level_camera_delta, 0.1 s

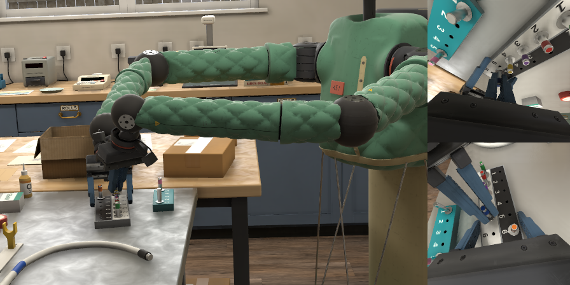R -269 492 1672, 11 71 -70, -99 0 -15, 80. L -255 456 1661, -27 91 33, -78 0 -62, 8. Camera 511, -1 21 98, 100 4 0

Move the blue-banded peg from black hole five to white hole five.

R500506500501500500490 L500505501500500500492
